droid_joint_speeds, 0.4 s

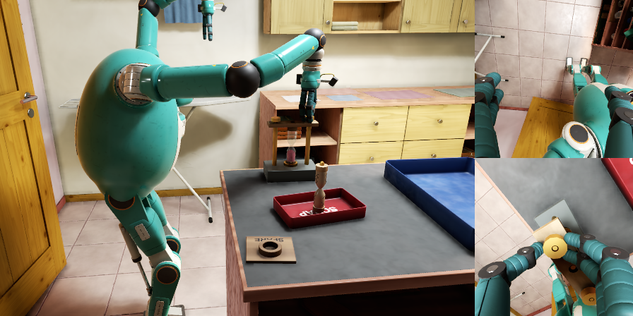R joints 90 58 -53 75 88 -108 162, 550 -267 1069, 0 0 -100, -57 -82 0, 22, tips 0 -20 145, 12 21 147, -12 18 146. L joints 17 138 25 96 -36 107 -62, 289 331 1297, 0 0 -100, 0 -100 0, 126, tips 0 75 145, 12 -74 147, -12 -74 147. Torso joints 475. Base. Camera 127 -1403 1355, 15 93 -34, 99 -16 -1

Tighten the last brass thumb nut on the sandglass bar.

[0.12, 0.08, -0.24, 0.03, 0.16, 0.13, -1.40, 0.76, 0.000, -0.007, 0.001, 0.000, 0.013, 0.000, 0.000, 0.008, 0.000, 0.01, -0.01, 0.00, 0.00, 0.00, 0.01, 0.01, 0.00, 0.000, 0.000, 0.000, 0.000, 0.000, 0.000, 0.000, 0.000, 0.000, -0.001, 0.000, 0.000, 0.000]
